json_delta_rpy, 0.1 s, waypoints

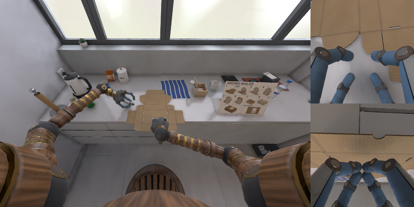R 522 -27 54, 66 3 -75, 50 73 46, 8, tips 0 -15 177, 14 0 176, 0 13 176, -14 0 176. L 735 231 53, 12 -65 -75, -80 -51 31, 56, tips 0 38 178, 38 0 178, 0 -38 178, -38 0 178. Base. Head 0 52. Camera 111 2 827, 62 0 -79, 0 -100 0

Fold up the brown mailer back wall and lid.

{"right": {"position": {"x": -7.0, "y": 8.0, "z": -19.5}, "rotation": {"roll": 0.0, "pitch": -0.1, "yaw": 0.1}, "grip": 0.03, "thumb": {"thumb_x": 0.0, "thumb_y": -3.0, "thumb_z": 1.0}, "index": {"index_x": 4.0, "index_y": 0.0, "index_z": 2.0}, "middle": {"middle_x": 0.0, "middle_y": 4.0, "middle_z": 2.0}, "ring": {"ring_x": -4.0, "ring_y": 0.0, "ring_z": 2.0}}, "left": {"position": {"x": 7.0, "y": -0.4, "z": -2.8}, "rotation": {"roll": -7.6, "pitch": 2.4, "yaw": -2.7}, "grip": 0.32, "thumb": {"thumb_x": 0.0, "thumb_y": 3.4, "thumb_z": 0.0}, "index": {"index_x": 3.5, "index_y": 0.0, "index_z": 0.0}, "middle": {"middle_x": 0.0, "middle_y": -3.5, "middle_z": 0.0}, "ring": {"ring_x": -3.5, "ring_y": 0.0, "ring_z": 0.0}}, "base": {"forward": 0.2, "left": 0.4, "turn_left": 0.0}}
